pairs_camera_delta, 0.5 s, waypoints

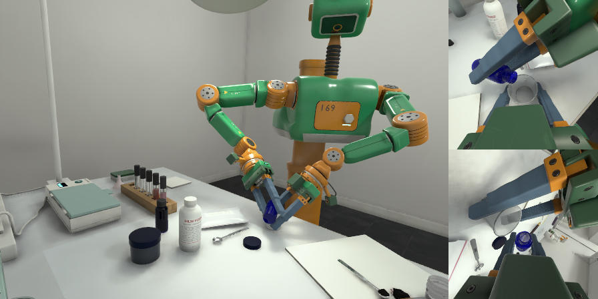R 119 154 593, 25 69 -68, 55 -68 -49, 30. L 125 185 655, -72 70 0, -18 -18 97, 49. Camera 320, 4 -98 -19

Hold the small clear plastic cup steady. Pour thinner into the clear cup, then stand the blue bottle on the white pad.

R: position x=+1 y=-3 z=-1 rotation rx=-7.3 ry=-0.7 rz=+2.3 grip=-3 | L: position x=+0 y=+0 z=+0 grip=-1
